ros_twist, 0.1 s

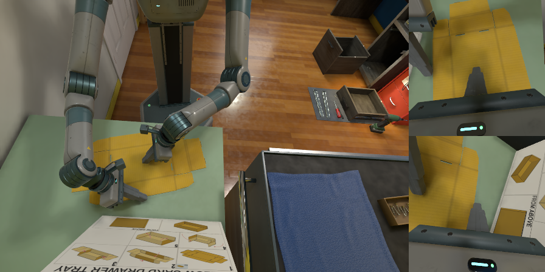R 760 -217 798, 17 51 -85, 98 2 21, 0. L 614 -195 799, 1 -51 -86, -100 -1 -1, 0. Base. Camera 963 -103 1583, -47 18 -87, 20 97 9

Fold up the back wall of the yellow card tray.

right_twist: {linear: {x: -0.002, y: 0.003, z: 0.028}, angular: {x: 0.00, y: 0.00, z: 0.00}}
right_gripper: {position: 0.000}
left_twist: {linear: {x: 0.004, y: 0.000, z: -0.003}, angular: {x: 0.00, y: 0.00, z: 0.00}}
left_gripper: {position: 0.000}
cmd_vel: {linear: {x: 0.000, y: 0.000}, angular: {z: 0.00}}
